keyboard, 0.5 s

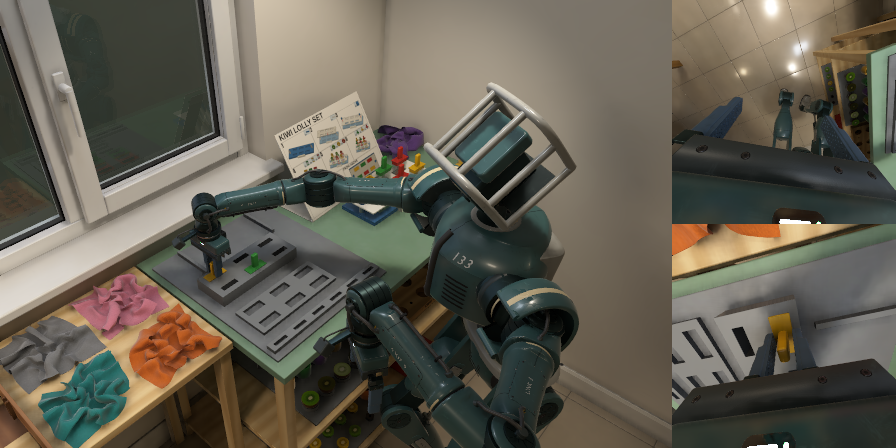R -329 1073 1219, 0 100 0, -76 0 65, 24. L 58 886 700, 0 100 0, -24 0 97, 110. Base. Camera 1136, 0 60 80, 100 0 0

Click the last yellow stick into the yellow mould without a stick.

R> x24
